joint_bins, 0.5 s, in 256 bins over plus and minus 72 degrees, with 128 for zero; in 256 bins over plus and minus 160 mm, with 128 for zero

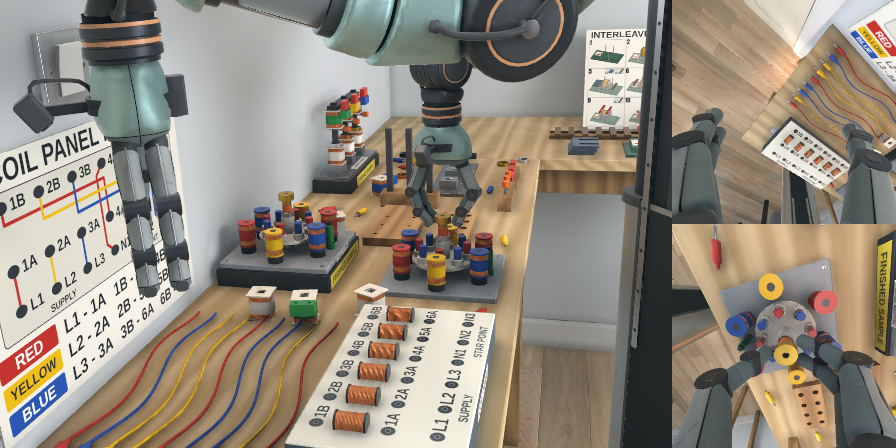R joints -55 17 128 11 -72 59, 120 -281 905, -1 1 -100, 67 -74 -1, 26, tips 0 -22 146, 12 22 146, -12 21 147. L joints 39 -14 69 -11 -109 95, 599 129 1081, 0 0 -100, 0 -100 0, 126, tips 0 75 145, 12 -74 147, -12 -74 147. Torso joints 915. Base. Camera 642 730 1288, -30 -90 -32, -94 34 -5

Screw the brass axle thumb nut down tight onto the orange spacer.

128 129 128 129 128 26 54 128 128 128 128 128 128 128 128 128 128 128 128 128 128 128 255 128 128 128 128 128 128 128 128 128 128 128 128 128
